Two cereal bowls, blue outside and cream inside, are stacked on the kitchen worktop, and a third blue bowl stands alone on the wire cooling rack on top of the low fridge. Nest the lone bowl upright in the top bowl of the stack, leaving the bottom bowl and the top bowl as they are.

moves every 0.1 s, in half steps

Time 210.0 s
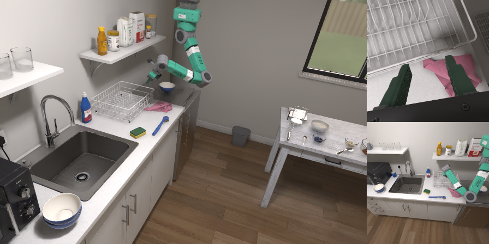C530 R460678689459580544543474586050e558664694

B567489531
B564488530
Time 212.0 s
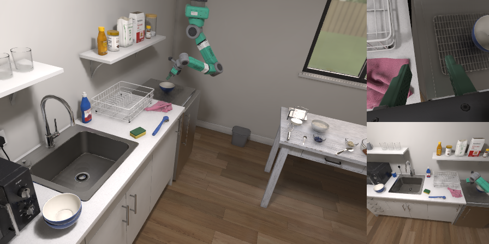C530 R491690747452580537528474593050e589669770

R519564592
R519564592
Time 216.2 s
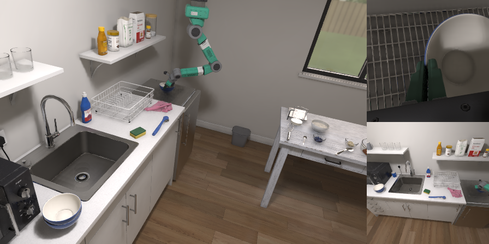C530 R481739807453580537529475592004e591671801

R516436466500490500500e524478512
R529430444502480500500e534468522
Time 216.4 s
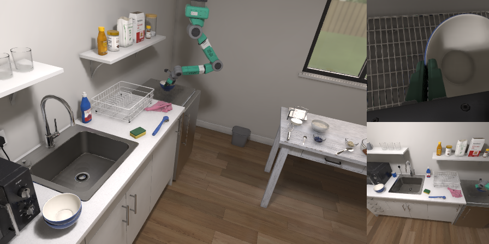C530 R483732803451580535525475594004e593669802

R537434422502472500500e538460527
R541444409500466502500e534458532
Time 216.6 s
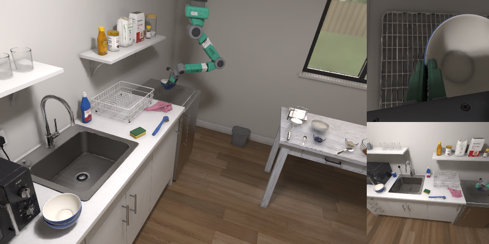C530 R487726794448580529515475596004e597665805

R543452399500464502500e528464532
R545456397502462500500e520472530
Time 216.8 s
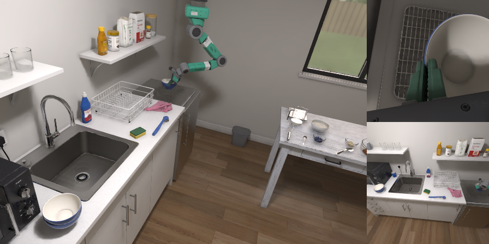C530 R491721784444580523503475597004e600661808

R541460395502462500500e510482526
R541462391500462500500e502490522
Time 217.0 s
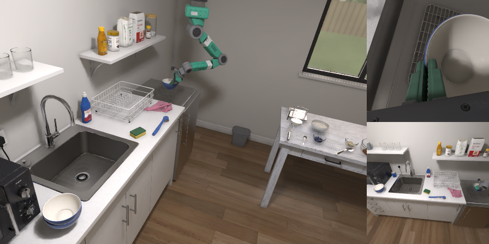C530 R495717773442580515490474596004e601659811

R541466389500464500500e496500516
R539466389500464500500e490508508
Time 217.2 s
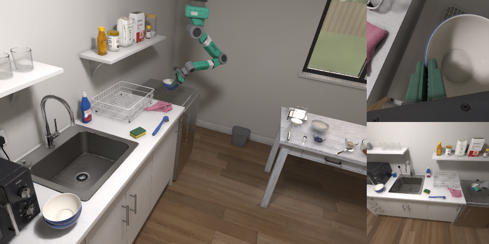C530 R500714762441580508478474594004e601659813

R535468390500464500500e484516500
R535468388500464500500e478524494
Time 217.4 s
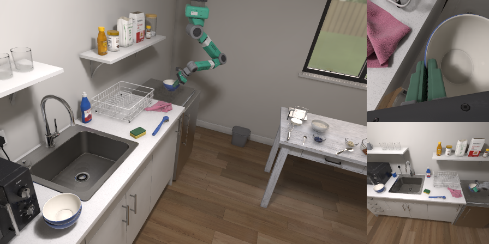C530 R503710751440580500466475591004e600660813

R534470386500464502500e474532484
R532470386500462502500e470536476
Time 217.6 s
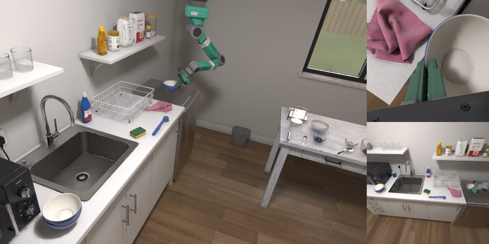C530 R507707740440580493455474586004e597663811

R528472384500462500500e466540466
R526472384500464500500e459542457
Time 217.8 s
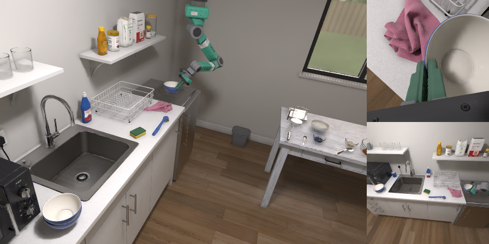C530 R510705728442580485445475579004e594667808

R524474382500464500500
R522474380500464502500
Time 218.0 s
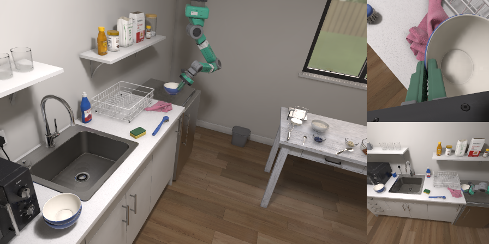C530 R513702716444580478435475572004e590671803

R518474380500464502500
R516476382500464500500
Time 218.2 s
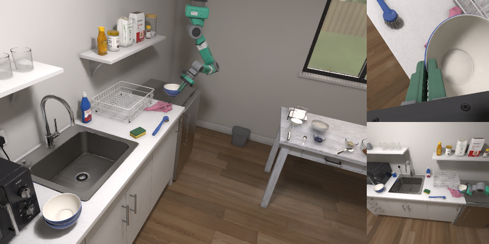C530 R515699704447580471427475563004e585676797

R512476380500462500500
R510476380500462502500
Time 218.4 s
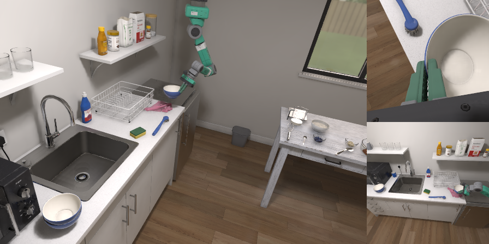C530 R516697692452580464419475553004e579679789

R506478380500464502500
R504480380500464502500
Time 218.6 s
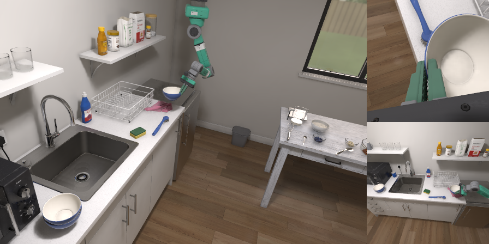C530 R517695680456580459413475543004e574681781

R500480380500464502500
R496480380500464500500
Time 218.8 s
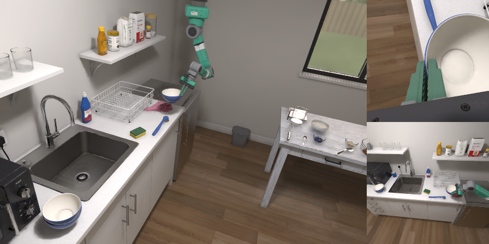C530 R517693668462580454408474531004e573679771

R490480382500464500500
R485480386498466502500
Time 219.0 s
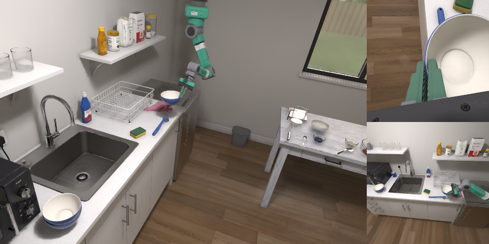C530 R516691657469580450405475519004e573675761

R483484398498470502500
R483486412500474502500
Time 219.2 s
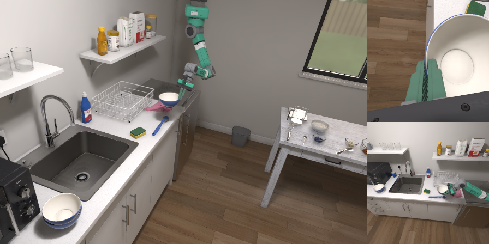C530 R515690646474580446404475509004e572671751

R483488430500480502500
R485492446498484502500
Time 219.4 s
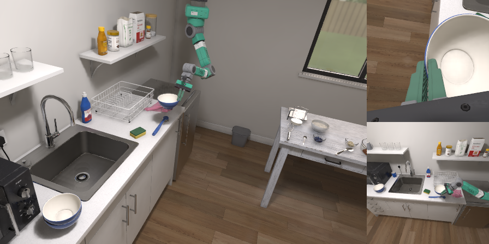C530 R514689640477580445403474503004e570668745

R490496468
hold
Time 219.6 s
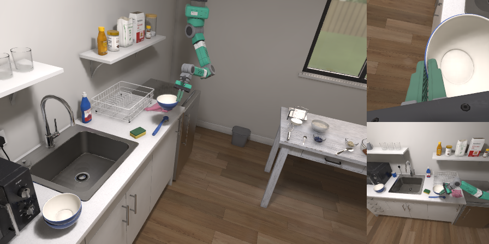C530 R513689637479580443403474500004e569666742

R498500498500500500500
hold
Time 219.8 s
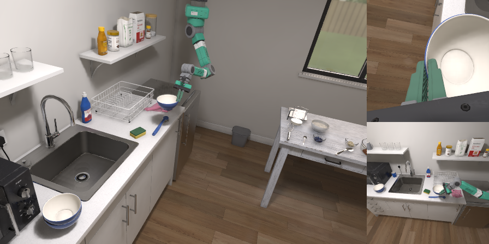C530 R513689637479580444403475500004e569666741

R498498500500500502500
B498500500
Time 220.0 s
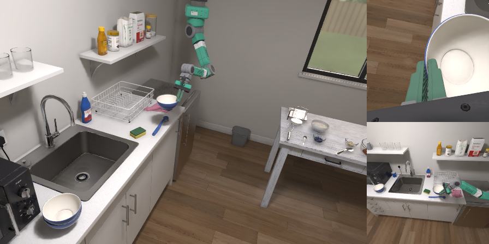C530 R513689637479580444403474500004e568666741

B494502499
B489504499
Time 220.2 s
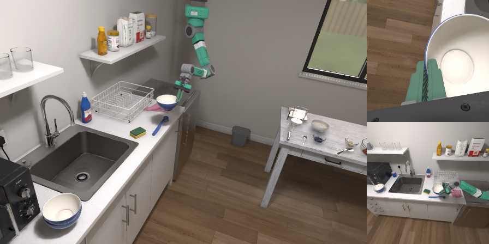C530 R512689636478580444403474500004e568666740

B484506498
B478508497
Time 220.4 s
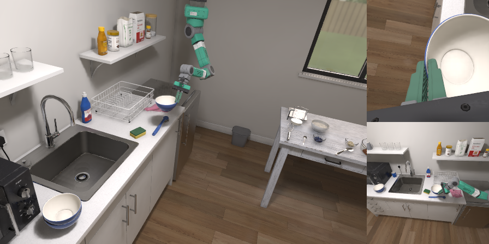C530 R510689632478580444403474501004e567666737

B473509496
B467511496
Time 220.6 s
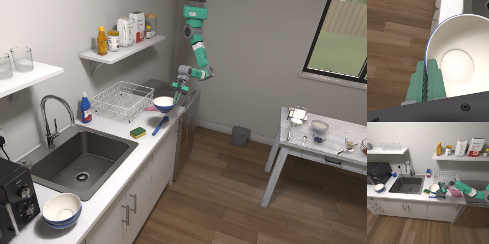C530 R507689626478580444403474501004e565666731

B462513496
B458515495
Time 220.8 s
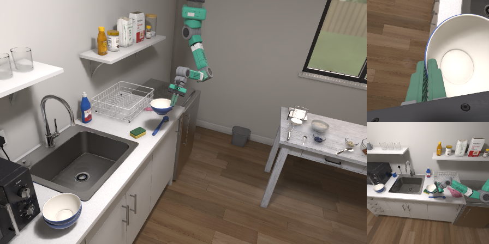C530 R503689617478580444403474502004e561666722

B454516494
B449516494
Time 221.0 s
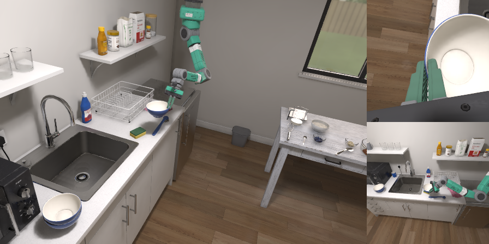C530 R498689607477580444403474503004e557666712

B445517493
B442519493
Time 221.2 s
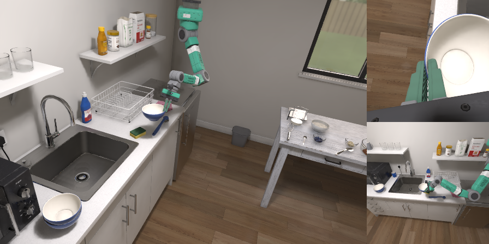C530 R492689594476580444403474504004e553666700

B440519493
B437519492
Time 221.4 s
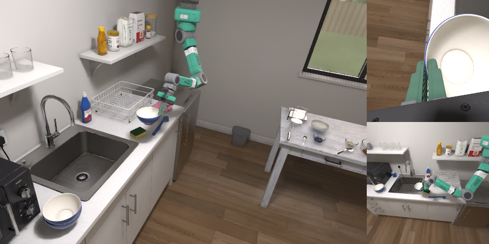C530 R486689581476580445403474505004e548666686

B434520491
B433520492
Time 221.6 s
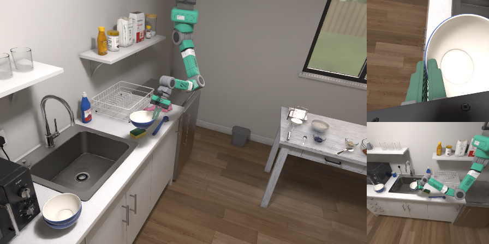C530 R478689567475580445404474506004e542666671

B432520492
B432519492
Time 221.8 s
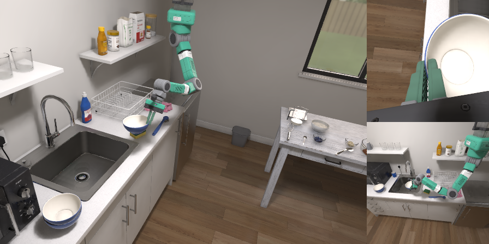C530 R471689553474580445404474508004e536666656

B430519491
B431519491
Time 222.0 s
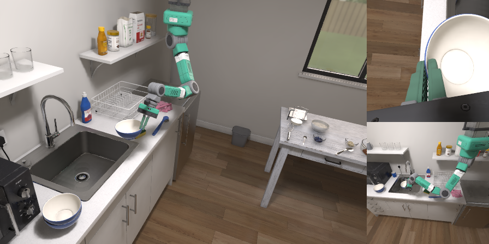C530 R464689538474580446404474509004e530666641

B431518492
B432517492
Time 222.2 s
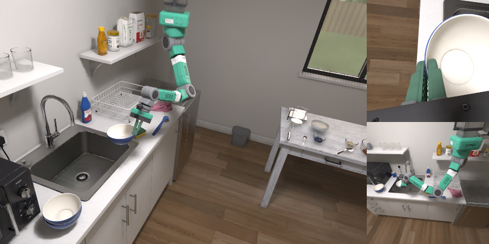C530 R457689523473580446404474510004e524666625

B434516492
B435515492
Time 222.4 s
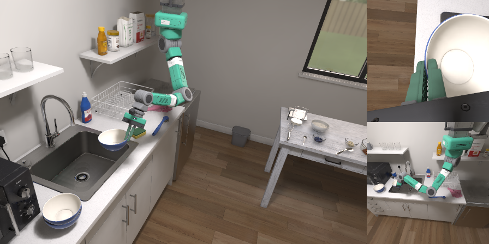C530 R450689510472580446404474511004e518666611

B438514493
B442513493
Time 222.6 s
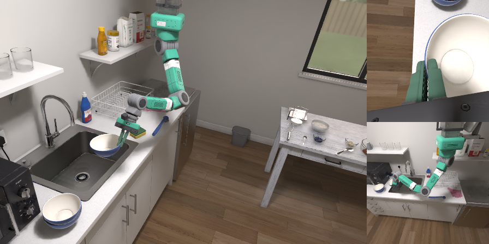C530 R444689497472580447404474512004e513666597

B445513493
B448512494
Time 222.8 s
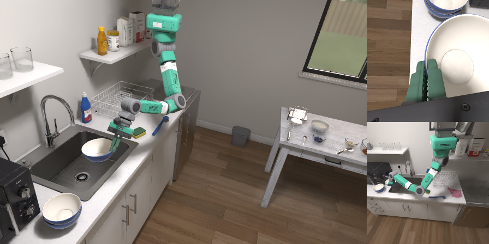C530 R438689486471580447404474513004e508666585

B452509494
B458508495
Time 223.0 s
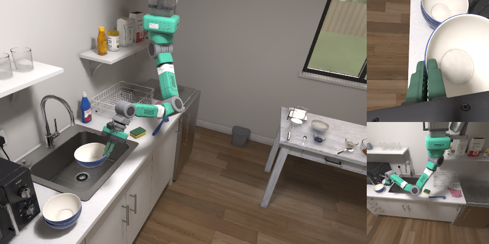C530 R433689476471580447404474514004e504666574

B463508495
B468506496
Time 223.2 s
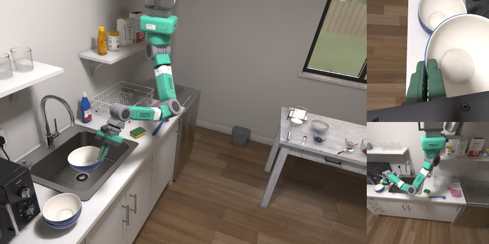C530 R429689469470580448404474515004e501666566

B472505497
B478505498
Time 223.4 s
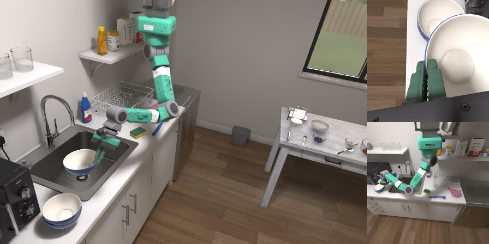C530 R427689464470580448405474515004e499666559

B483503498
B489501498
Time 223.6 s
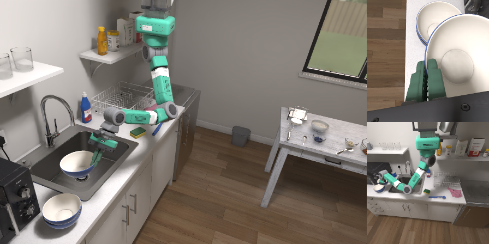C530 R426689461470580448405474515004e497666555

hold
hold
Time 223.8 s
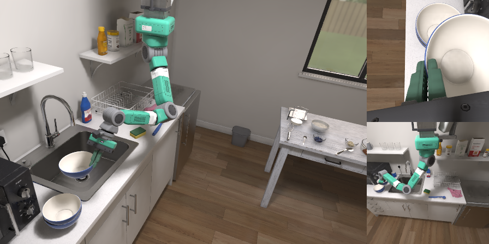C530 R425689460470580448405474516004e497666554

hold
hold
hold
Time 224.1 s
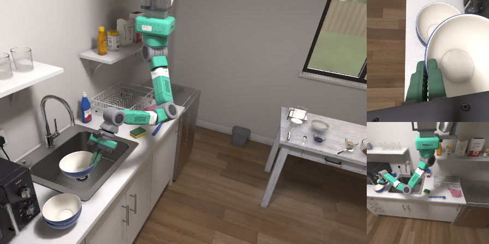C530 R425689460470580448405474516004e497666554

R494502474
R485508448
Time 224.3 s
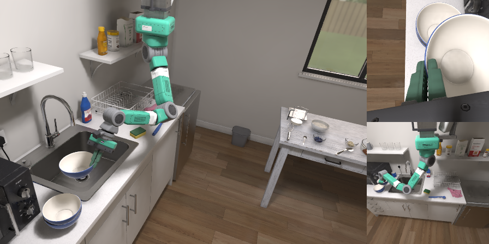C530 R425689459470580448405474515004e496665553

R477512422500500504500
R475522414502500506500
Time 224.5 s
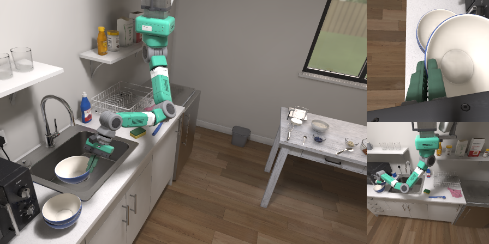C530 R423691452470580448405474515004e493661548

R475532406
R475544408500500504500
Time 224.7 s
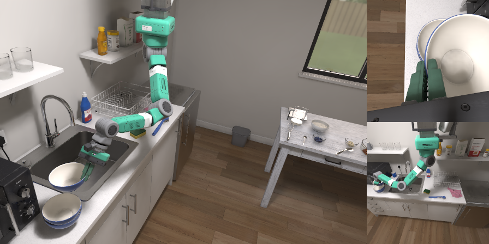C530 R420694442469580449405472515004e489656542

R477556424500500504500
R483566442
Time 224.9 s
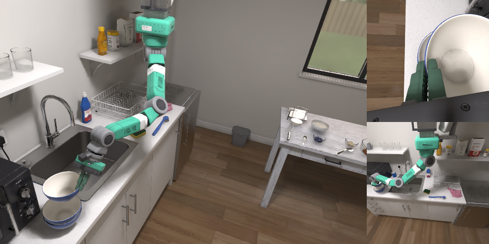C530 R418700434468580449405472515004e482651538

R490568464
R494566478
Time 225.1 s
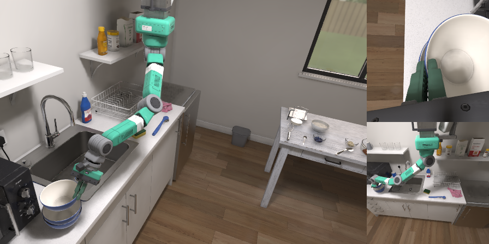C530 R417707429468580449405471515004e475649536

R498556492
R498548496
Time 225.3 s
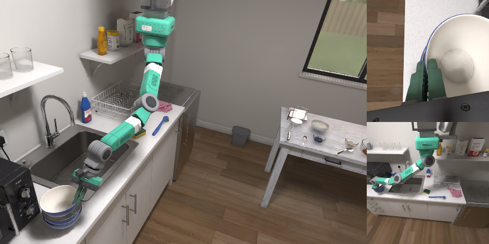C530 R416713428468580449405471515004e471648535

R500534498
R500522500
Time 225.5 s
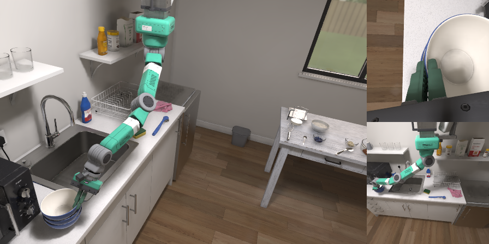C530 R416718428468580449405471515004e468647535

R500510500
hold
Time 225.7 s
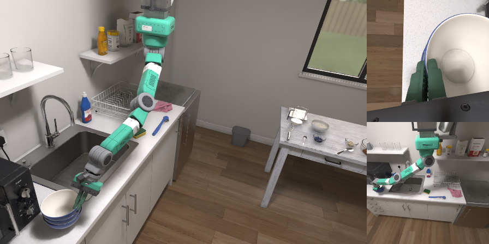C530 R416719428467579449406471515004e467647535

hold
hold
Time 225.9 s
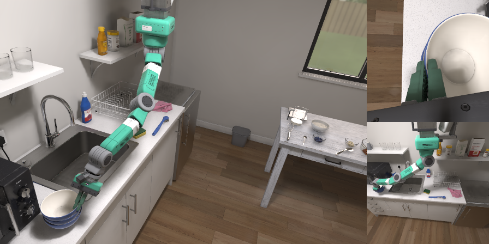C530 R416719428467579449406471515004e467647535

R500500500500500498526
hold
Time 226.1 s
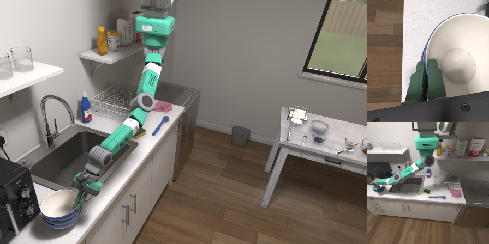C530 R416719428467580449405471515014e467647535

hold
hold
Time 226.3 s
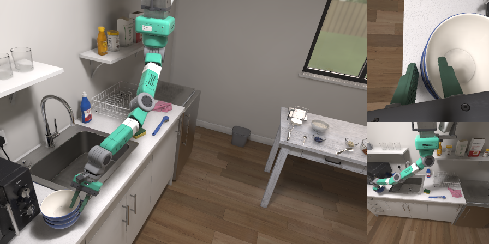C530 R416719428468580449405472515030e467647535

R502496500500500500520
R508474510
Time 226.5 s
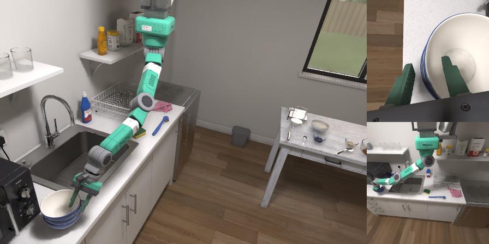C530 R416719428468580449405472515050e467647535

R514448522500500500520
R520422532e578532523
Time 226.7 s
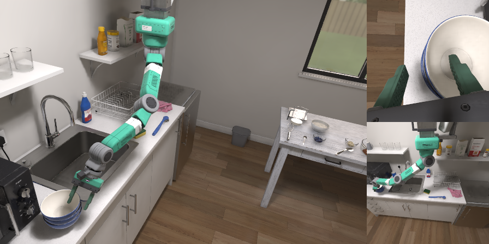C530 R418714430468580449405472515070e474650536

R520404534500500502520e570524523
R520404532e558512517
